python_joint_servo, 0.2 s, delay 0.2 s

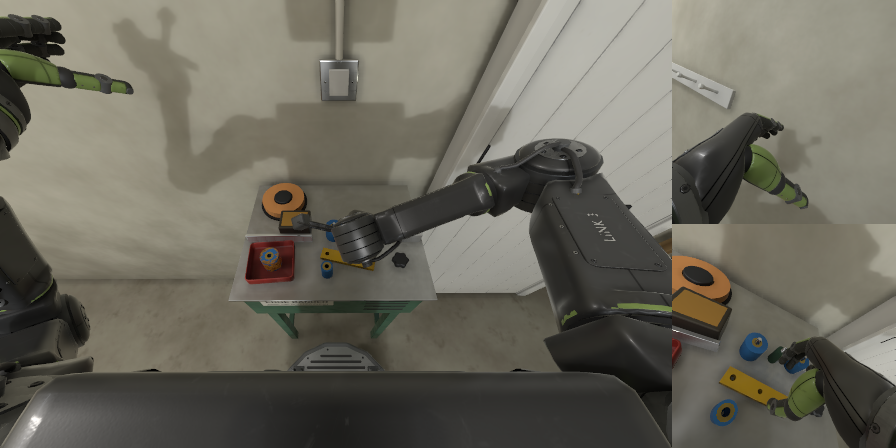R joints 86 20 -105 127 -135 99 -55, 383 -39 81, 2 3 -100, 96 -28 1, 55, tips 15 12 124, 24 82 126, 6 82 125, -10 41 65, -22 39 58. L joints 29 47 18 140 30 -81 85, 462 347 442, 88 -38 -30, -48 -77 -43, 96, tips 15 12 123, 21 -106 124, 4 -106 125, -13 -107 122, -28 -104 102. Torso joints 463. Base. Head 0 54. Camera 96 2 561, 58 0 -81, 0 -100 0
right.servo_j([1.498, 0.355, -1.830, 2.209, -2.355, 1.736, -0.961])
right.gripper.move(0.055)
right.move_thumb(0.015, 0.012, 0.124)
right.move_index(0.024, 0.082, 0.126)
right.move_middle(0.006, 0.082, 0.125)
right.move_ring(-0.010, 0.041, 0.065)
right.move_little(-0.022, 0.039, 0.058)
left.servo_j([0.509, 0.814, 0.319, 2.435, 0.517, -1.413, 1.484])
left.gripper.move(0.096)
left.move_thumb(0.015, 0.012, 0.123)
left.move_index(0.021, -0.106, 0.124)
left.move_middle(0.004, -0.106, 0.125)
left.move_ring(-0.013, -0.107, 0.122)
left.move_little(-0.028, -0.104, 0.102)
torso.move(0.463)
base.move(0.000, 0.000, 0.000)
head.move(0.000, 0.948)

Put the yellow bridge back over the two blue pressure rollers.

right.servo_j([1.453, 0.296, -1.933, 2.148, -2.418, 1.688, -0.941])
right.gripper.move(0.054)
right.move_thumb(0.015, 0.011, 0.124)
right.move_ring(-0.010, 0.041, 0.066)
right.move_little(-0.021, 0.040, 0.059)
left.servo_j([0.509, 0.813, 0.319, 2.437, 0.517, -1.414, 1.484])
